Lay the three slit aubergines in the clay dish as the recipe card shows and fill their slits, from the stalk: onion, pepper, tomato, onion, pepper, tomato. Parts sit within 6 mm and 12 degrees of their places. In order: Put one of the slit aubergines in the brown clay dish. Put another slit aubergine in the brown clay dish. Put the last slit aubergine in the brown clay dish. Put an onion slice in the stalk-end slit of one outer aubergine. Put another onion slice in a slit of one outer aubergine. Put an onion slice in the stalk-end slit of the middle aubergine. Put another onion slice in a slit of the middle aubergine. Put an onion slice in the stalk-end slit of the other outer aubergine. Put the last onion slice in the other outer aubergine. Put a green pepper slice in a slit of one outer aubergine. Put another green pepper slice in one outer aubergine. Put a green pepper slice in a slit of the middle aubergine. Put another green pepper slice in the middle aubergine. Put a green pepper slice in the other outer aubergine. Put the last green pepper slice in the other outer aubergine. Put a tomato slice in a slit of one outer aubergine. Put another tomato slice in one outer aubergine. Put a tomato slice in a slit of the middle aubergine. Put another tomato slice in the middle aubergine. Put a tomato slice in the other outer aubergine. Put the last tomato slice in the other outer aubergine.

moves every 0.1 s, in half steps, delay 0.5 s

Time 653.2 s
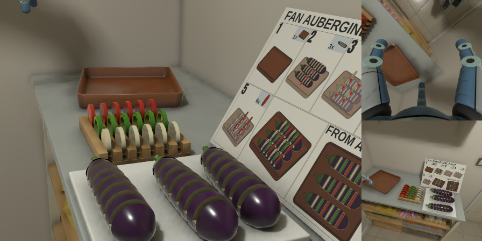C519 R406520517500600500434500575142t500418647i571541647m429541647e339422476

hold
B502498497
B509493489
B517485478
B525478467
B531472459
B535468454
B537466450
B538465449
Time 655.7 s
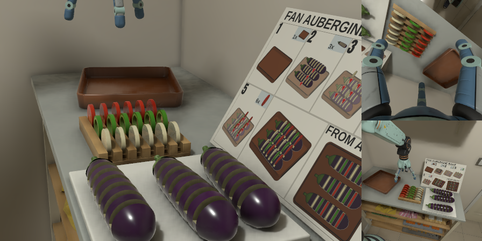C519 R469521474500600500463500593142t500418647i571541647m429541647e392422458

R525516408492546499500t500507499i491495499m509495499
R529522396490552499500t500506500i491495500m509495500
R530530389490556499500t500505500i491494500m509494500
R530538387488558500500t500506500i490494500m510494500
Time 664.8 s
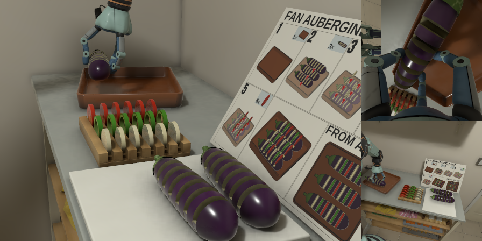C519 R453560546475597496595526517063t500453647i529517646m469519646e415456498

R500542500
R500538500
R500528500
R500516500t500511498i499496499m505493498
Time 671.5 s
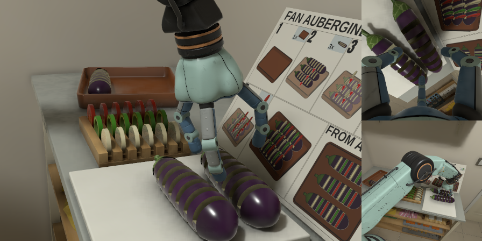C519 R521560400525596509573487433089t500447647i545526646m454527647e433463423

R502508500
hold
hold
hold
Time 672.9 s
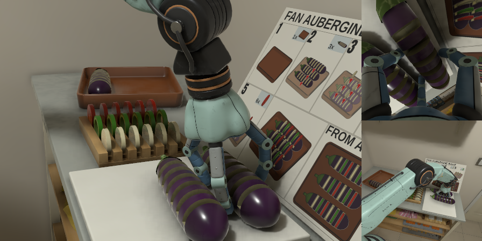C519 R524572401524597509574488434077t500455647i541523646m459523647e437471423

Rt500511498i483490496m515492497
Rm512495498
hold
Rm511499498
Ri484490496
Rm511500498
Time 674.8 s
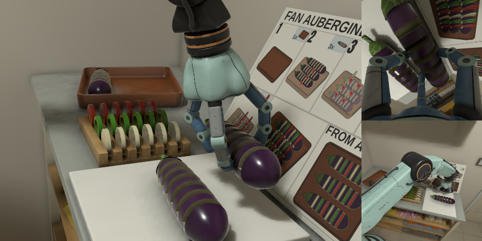C519 R522557407524597508573487433055t500466645i533517645m471520645e432458429

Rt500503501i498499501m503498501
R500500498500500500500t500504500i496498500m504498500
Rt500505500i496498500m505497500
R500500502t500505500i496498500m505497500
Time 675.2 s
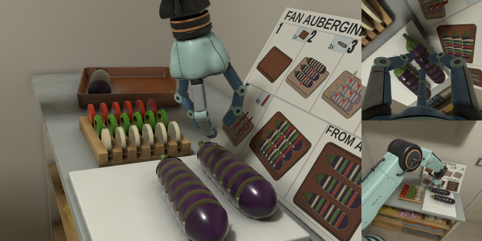C519 R517556428524597508572488431038t500472645i523513645m477514645e429451439

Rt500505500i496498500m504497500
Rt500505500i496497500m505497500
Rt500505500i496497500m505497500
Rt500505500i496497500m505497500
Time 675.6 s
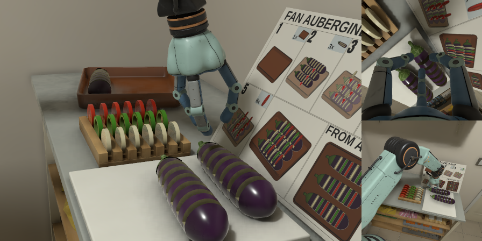C519 R517556429524597507572487431035t500474647i522513646m478513647e429451439

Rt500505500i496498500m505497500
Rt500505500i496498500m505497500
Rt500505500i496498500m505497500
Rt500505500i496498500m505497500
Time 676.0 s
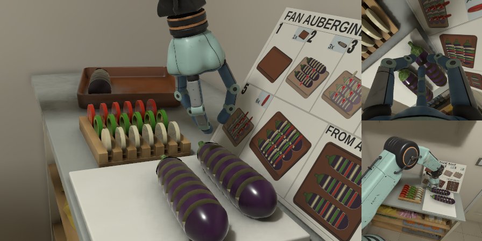C519 R517556429524597507572487431023t500480646i517510647m484509647e429451439

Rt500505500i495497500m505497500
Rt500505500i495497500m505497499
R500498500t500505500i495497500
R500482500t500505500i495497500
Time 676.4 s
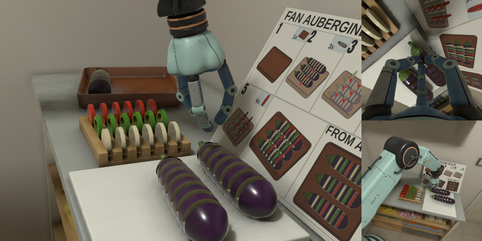C519 R517556429524597507572487431011t500486647i513507647m489506647e429451439

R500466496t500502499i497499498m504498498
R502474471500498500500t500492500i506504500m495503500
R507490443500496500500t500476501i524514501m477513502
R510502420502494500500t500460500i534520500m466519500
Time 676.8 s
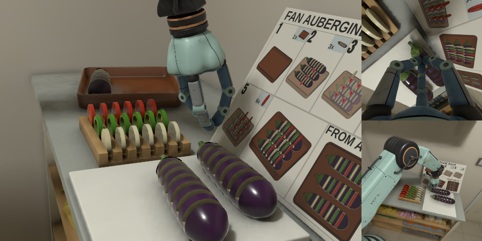C519 R517556429524597507572487431001t500492647i508505647m494504647e429451439

R511508412502494500500t500468500i533519499m465520499
R509520424500494500500t500476498
R505534447500494500500m488507498
R504528471
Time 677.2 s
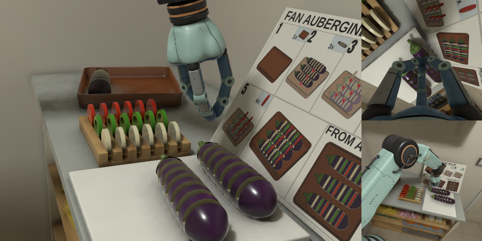C519 R517551425524597508572487432005t500489647i509506647m492505647e428450436

R503516490
hold
hold
hold
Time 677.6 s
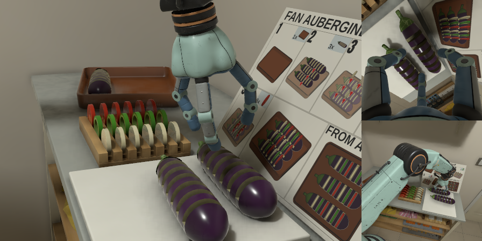C519 R519554408524597510575488435084t500450648i544526647m456525648e431458427

R506530503
R515560504
R517566504
R515554504498500498500
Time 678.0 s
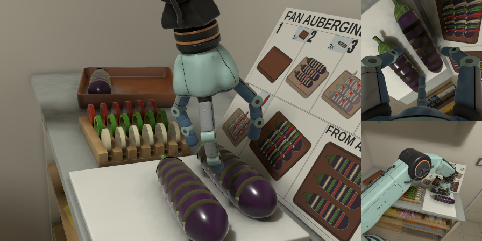C519 R520557406524597510576488436090t500447647i546527647m454527647e432459426

R509536505
R502522504
hold
hold
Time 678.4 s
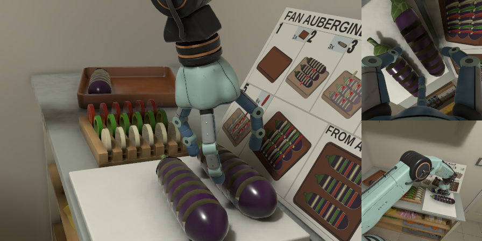C519 R522566406523597510576488436090t500447647i546527647m454527647e436466425

Rt500505500i496498500m504497500
hold
Ri496497500
Rt500505500i496497500m504498500
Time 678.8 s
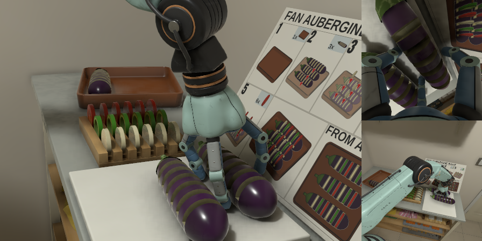C519 R523572407524597509576487436090t500447647i546527647m454527647e437469426

Rt500505500i496497500m504498500
Rt500505500i500500499m504498500
Rt500505500i501500500m504498500
Rt500505500m504498500
R502500500t500506500m504498500
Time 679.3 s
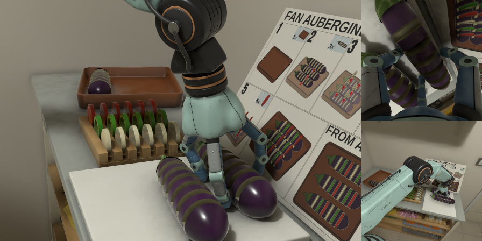C519 R523572407524597509576487436082t500451647i543525647m457524647e437469425

R502500500t500506500m504498500
Rt500502499i496498499
Rt500505498i490494498m508496498
Rt500509497i484491497m512493497
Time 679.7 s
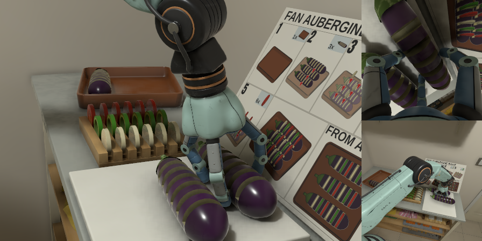C519 R523573407524597509576487436075t500458647i543525647m462522647e437469425

Rt500511497i483491497m513493496
Rm511496498
Ri485489497m509500498
Rm508502499
Ri486488497
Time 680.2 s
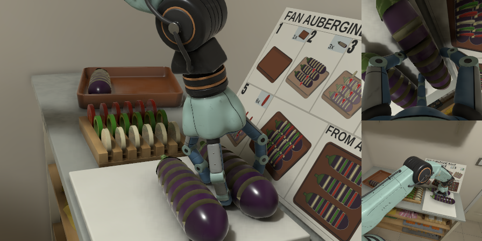C519 R523573407524597509576487436069t500461646i542524646m465519646e437469425

Ri487489498m508502499
R500496500
R500478500
R500456500
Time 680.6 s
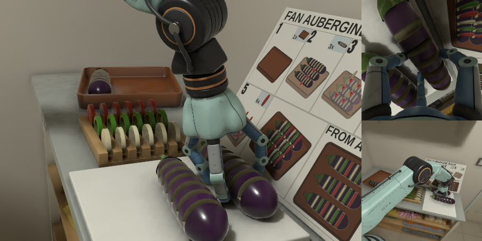C519 R523573407524597509576487436063t500464646i541525646m469515645e437469425

R500442500t500506499i485488497m507502499
R499438504
R492450529
R483466561502502502500i486489497
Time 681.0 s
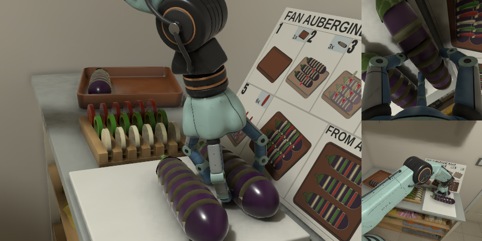C519 R523572407524597509576487436063t500465645i542524646m470517645e437468426

R479482587500504502500
R474492602500504500500i484491497m508502498
R471498606500506500500i482492497
R473498604
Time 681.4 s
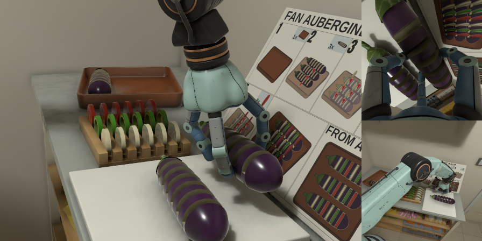C519 R523560408525597509576487436063t500464646i542523646m471517646e434461428

R473500608502504500500t501503499i484493497
R471500608502504500500
R471498606500504500500
R473496604500506500500
